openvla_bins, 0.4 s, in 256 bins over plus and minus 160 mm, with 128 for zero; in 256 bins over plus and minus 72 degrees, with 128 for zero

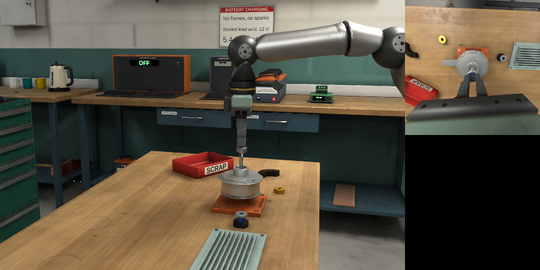R 99 16 1069, 0 98 21, -14 21 -97, 13. Camera 406, 0 -98 -21

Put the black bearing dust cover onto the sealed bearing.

128 146 131 128 128 128 31
